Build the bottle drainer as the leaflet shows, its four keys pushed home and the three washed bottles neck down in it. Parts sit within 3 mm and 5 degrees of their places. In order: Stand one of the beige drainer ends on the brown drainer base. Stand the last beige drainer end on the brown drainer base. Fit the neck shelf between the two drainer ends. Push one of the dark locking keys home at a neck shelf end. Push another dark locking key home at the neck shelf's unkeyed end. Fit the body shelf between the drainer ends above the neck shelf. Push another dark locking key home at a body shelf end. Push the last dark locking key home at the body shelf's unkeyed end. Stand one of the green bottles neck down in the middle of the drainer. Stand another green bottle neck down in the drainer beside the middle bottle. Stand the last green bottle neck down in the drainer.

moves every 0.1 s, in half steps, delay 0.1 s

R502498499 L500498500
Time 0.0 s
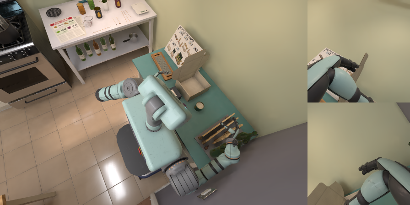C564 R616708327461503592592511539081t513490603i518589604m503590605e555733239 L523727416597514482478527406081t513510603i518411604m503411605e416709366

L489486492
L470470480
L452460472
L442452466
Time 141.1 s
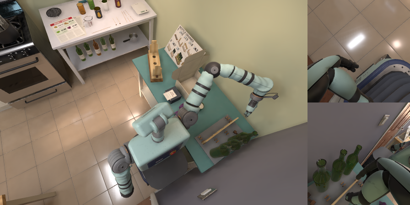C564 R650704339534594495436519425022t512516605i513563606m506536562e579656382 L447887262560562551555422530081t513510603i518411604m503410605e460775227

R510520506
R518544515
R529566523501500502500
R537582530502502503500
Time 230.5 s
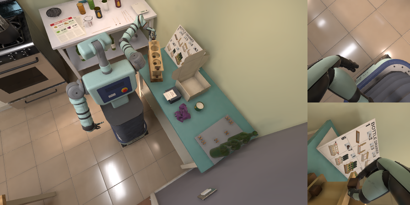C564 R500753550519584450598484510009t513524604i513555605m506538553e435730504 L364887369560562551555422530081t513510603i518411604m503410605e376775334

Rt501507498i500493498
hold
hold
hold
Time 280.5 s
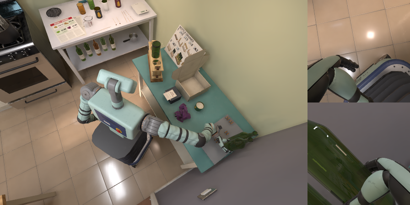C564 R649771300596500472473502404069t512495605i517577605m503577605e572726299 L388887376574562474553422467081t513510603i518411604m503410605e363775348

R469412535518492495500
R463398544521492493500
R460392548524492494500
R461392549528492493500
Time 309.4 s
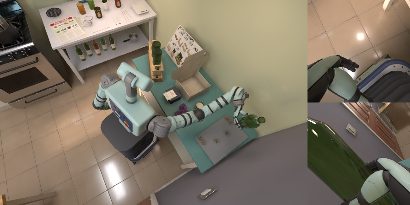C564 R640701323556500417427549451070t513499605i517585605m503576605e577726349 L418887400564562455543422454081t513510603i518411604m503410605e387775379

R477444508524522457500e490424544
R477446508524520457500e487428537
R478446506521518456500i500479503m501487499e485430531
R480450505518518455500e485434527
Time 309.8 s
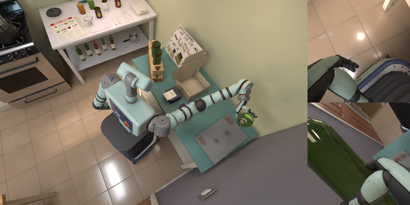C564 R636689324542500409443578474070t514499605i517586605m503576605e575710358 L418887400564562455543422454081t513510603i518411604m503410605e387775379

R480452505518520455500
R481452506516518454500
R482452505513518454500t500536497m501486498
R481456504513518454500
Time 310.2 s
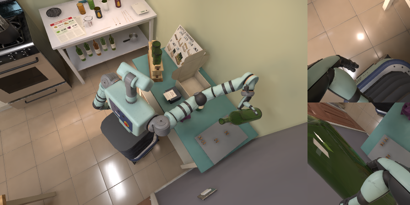C564 R632680326528500404473596492069t515500605i517586605m503577606e572699361 L418887400564562455543422454081t513510603i518411604m503410605e387775379

R481456504513518454500
R480456505510518453500t498535497m501485498
R480456505508518452500
R481458504506516453500
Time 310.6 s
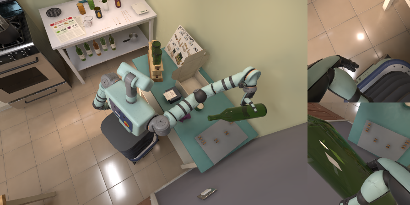C564 R628671327514501401510600502069t515500605i517586605m503577606e570694363 L418887400564562455543422454081t513510603i518411604m503410605e387775379

R481458504505518451500
R481458504503518452500t497535497i501479503
R481460504501518453500
R479460503499518453500
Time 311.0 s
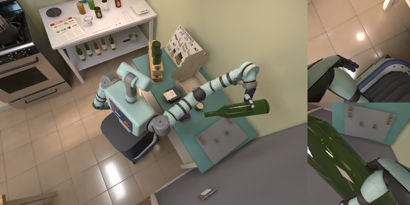C564 R624662328501502400547588502069t514500605i517585605m503577606e568693364 L418887400564562455543422454081t513510603i518411604m503410605e387775379

R480460505498518451500
R480460505496520452500
R479462503494520453500
R479462503492520454500
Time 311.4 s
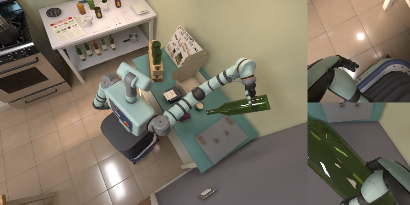C564 R619654329486502401576564491068t514500605i518585605m504577606e568694365 L418887400564562455543422454081t513510603i518411604m503410605e387775379

R479460503491522455500
R477460504488524454500
R477460504486524455500
R477462504486524459500
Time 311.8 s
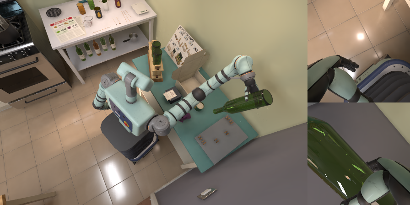C564 R615647330472503404590536475068t513500605i519585605m504577606e569694364 L418887400564562455543422454081t513510603i518411604m503410605e387775379

R475464505484524463500
R477468504485522469500
R482476501490516478500
R488482500493510488500
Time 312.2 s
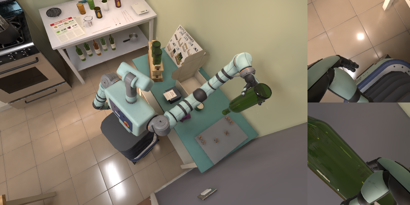C564 R610640332455503411589503455068t513500605i519585606m504577606e571693361 L418887400564562455543422454081t513510603i518411604m503410605e387775379

R493490499
hold
hold
hold
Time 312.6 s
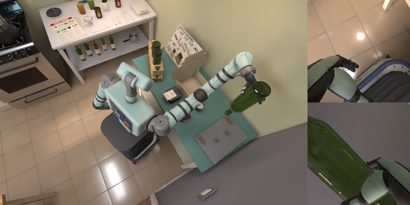C564 R609639332452502412588499452068t513500605i519584606m504577606e571692361 L418887400564562455543422454081t513510603i518411604m503410605e387775379

hold
R496496497
R495498496
hold
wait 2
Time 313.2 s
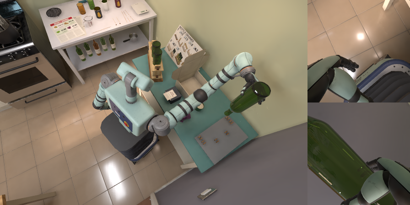C564 R609639332452502412588500452068t513500605i519584606m504577606e571693361 L418887400564562455543422454081t513510603i518411604m503410605e387775379

B501502503
B502507513
B504516527
Rt500535498i498481503 B506524541
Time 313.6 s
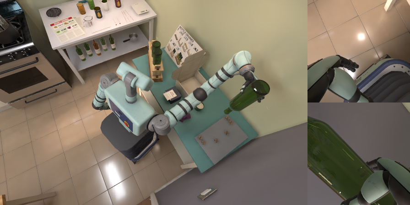C564 R609640336455502411589500455068t513500605i519585606m504577606e570693364 L416887400565562457544422455081t513510603i518411604m503410605e386775379

B508531553
R489492509501500497500 B509537562
B509540568
B509540570
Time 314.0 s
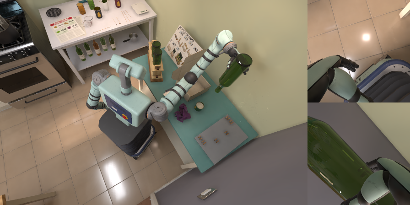C564 R599639377471502404596499471069t513499605i518585605m504577606e558693393 L399887405572562468551422464081t513510603i518411604m503410605e374775379

R495494491 B509539567
B509536562
B508531554
Rt501536498i498481503m500486499 B506524542
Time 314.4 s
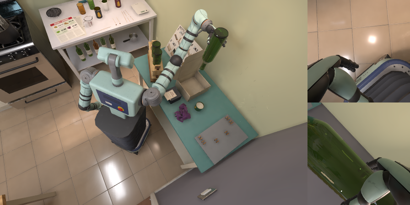C564 R578639423493503400600499492069t513499605i518585605m504577606e532693433 L377887406577562485558422476081t513510603i518411604m503410605e357775374

B504517528
B502508513
B503504508
B507507517
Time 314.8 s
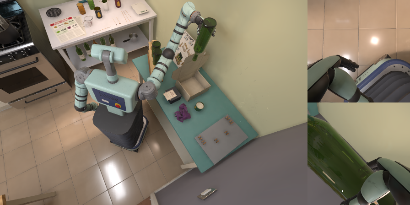C564 R570639433498503400600499498069t513499605i518585605m504577606e525693441 L371887405578562489559422479081t513510603i518411604m503410605e353775373

B513514532
B518520546
B522525556
B525529564
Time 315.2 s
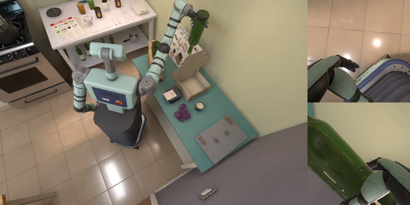C564 R557639461512503401599499512069t514499605i518585605m504577606e508693463 L362887407579562500561422488081t513510603i518411604m503410605e348775372

B526531569
B526530569
B525529566
R501494490502500499500 B523527561
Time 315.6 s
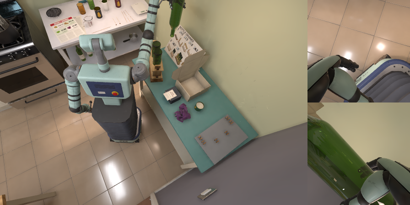C564 R526639501532503405595499532069t514499605i518585605m504577606e479693492 L347887406577562517563422501081t513510603i518411604m503410605e341775369

B520522551
B516517539
B510511525
hold
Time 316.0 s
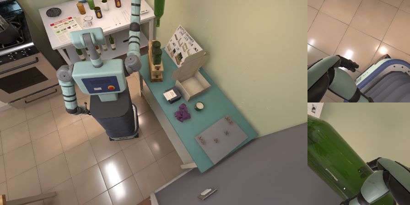C564 R503639521544503410590498544069t514499605i518585605m504577606e459693506 L338887404574561526562422509081t513510603i518411604m503410605e337775367

hold
hold
hold
hold
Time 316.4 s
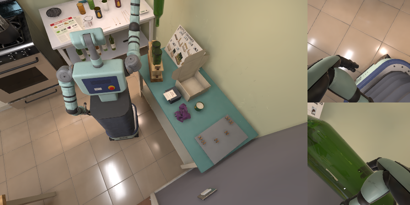C564 R505639520544503410590499544069t514499605i518585605m504577606e459693506 L339887404574562527562422508081t513510603i518411604m503410605e337775367

hold
hold
hold
R503496494t499536497i500482503
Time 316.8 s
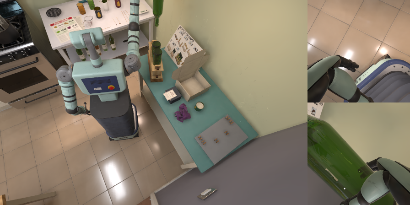C564 R504639520544503410590499544069t514499605i518585605m504577606e459693506 L339887404574562526562422509081t513510603i518411604m503410605e337775367

hold
R498500497
R499522494500496500500
R502548492498490501500
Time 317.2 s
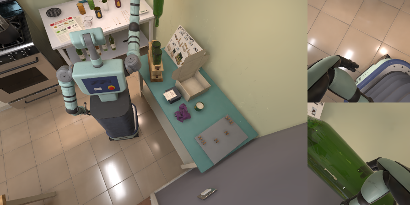C564 R504642520546503411589499545069t513500605i519585605m504577606e459696507 L339887404574562526562422509081t513510603i518411604m503410605e337775367

R503574494497486499500
R503594496500484500500
R500600496500484500500
R500602496502482499500
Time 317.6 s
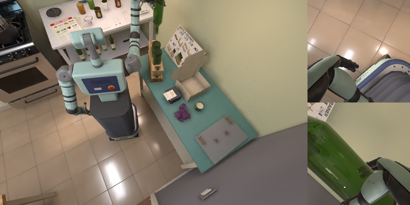C564 R505659520555501416584499555069t513500605i519585605m504577606e459714507 L339887404574562526562422509081t513510603i518411604m503410605e337775367

R500602496502482499500
R498600497500484500500
R498594497501486502500
R500584496503486501500e504576461
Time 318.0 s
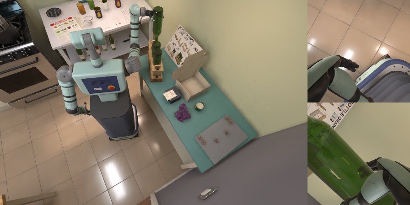C564 R506685520567500426574499567069t513500605i519585605m504577606e457743499 L339887404574562526562422509081t513510603i518411604m503410605e337775367

R500562496503490501500e516558468
R501540497501494502500e511536478
R501518497
hold
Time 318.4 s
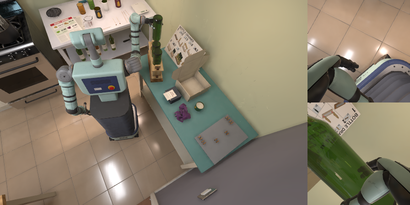C564 R506696520571501430570498571069t513500605i519585605m504577606e459753494 L339887404574562526562422509081t513510603i518411604m503410605e337775367

hold
Rt501535498i498482503m499485499
hold
hold
R499494498
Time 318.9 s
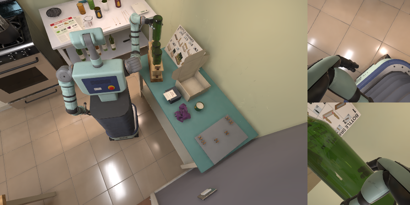C564 R506696520571501430570498571069t514500605i518585605m503577606e459752494 L339887404574562526562422509081t513510603i518411604m503410605e337775367

R499494498500498500500
hold
hold
R490516506
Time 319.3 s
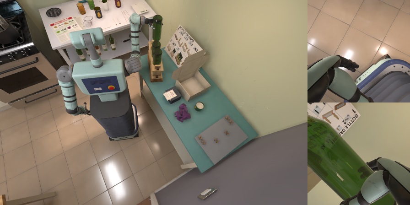C564 R506696520572501430570499572069t514499605i518585605m503577607e459752494 L339887404574562526562422509081t513510603i518411604m503410605e337775367

R483540514497500502500
R487562510
R496576500
R501576497
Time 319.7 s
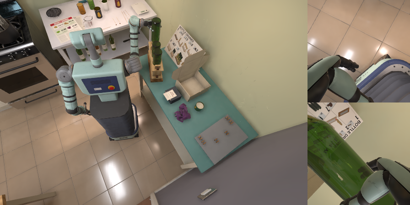C564 R503707523572500430570500572069t514499605i518585605m503577607e455760488 L339887404574562526562422509081t513510603i518411604m503410605e337775367

R503568496t499536497
R500552496
R498536497
R499530498
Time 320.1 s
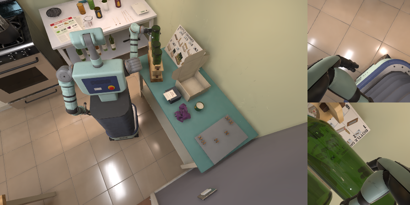C564 R503722522572500430570500572069t514500605i518585605m503577607e454766481 L339887404574562526562422509081t513510603i518411604m503410605e337775367

R499526498
R501512497
hold
hold
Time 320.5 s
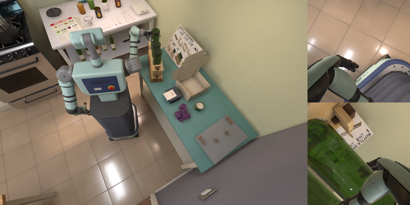C564 R503727523572500430570500572069t514500605i518586605m503577607e453768479 L339887404574562526562422509081t513510603i518411604m503410605e337775367

hold
R498496497501500502500t498536497m501485498
R498498497502500503500
hold
hold
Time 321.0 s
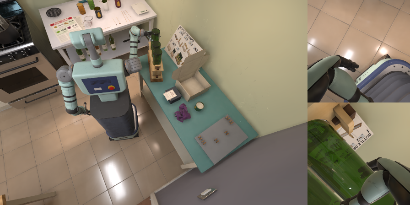C564 R503727522572501430570501572069t513500605i518586605m504577607e453768479 L339887404574562526562422509081t513510603i518411604m503410605e337775367

hold
R501498497501500497500
R501500497500500496500
R501504497
